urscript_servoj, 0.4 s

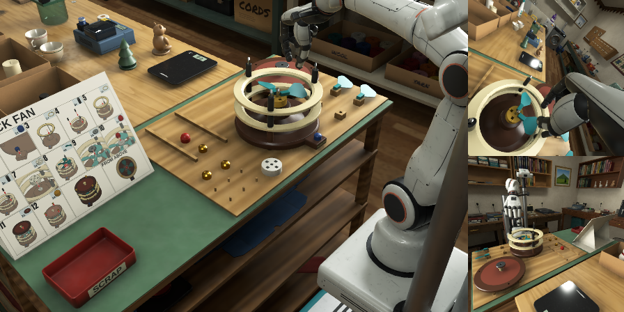R joints 19 -15 107 -15 56 -17, 543 -147 225, 6 -5 -100, 95 -30 7, 10, tips 21 44 177, 27 88 178, 4 62 106, -14 57 94, -30 55 85. Torso joints 305. Base. Camera -240 860 883, 56 -54 -62, -71 -70 -3
servoj([0.3333, -0.2701, 1.8614, -0.2634, 0.9749, -0.2929])
rq_move(237)
set_thumb([0.021, 0.044, 0.177])
set_index([0.027, 0.088, 0.178])
set_middle([0.004, 0.062, 0.106])
set_ring([-0.014, 0.057, 0.094])
set_little([-0.030, 0.055, 0.085])
set_torso([0.305])
set_base([0.000, 0.000, 0.0000])

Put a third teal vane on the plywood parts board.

servoj([0.3002, -0.2741, 1.9460, -0.2736, 0.8769, -0.1797])
set_index([0.029, 0.089, 0.178])
set_middle([0.001, 0.061, 0.106])
set_little([-0.031, 0.056, 0.084])
set_base([0.000, 0.000, 0.0004])
